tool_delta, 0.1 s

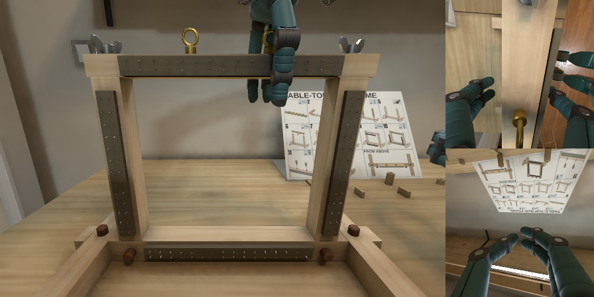R 377 79 311, 20 -14 97, -98 1 20, 3, tips 0 -11 146, 12 9 147, -12 10 147. L 60 -1 269, 0 100 0, 2 0 -100, 83, tips 0 51 146, 12 -50 147, -12 -50 147. Base. Head 0 16. Camera 262, 0 28 96, 100 0 0

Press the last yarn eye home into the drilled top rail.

R501500500500500500500t500500500i500500500m500500501 L478499501500500499501t500500500i500500500m500500500 B500500500
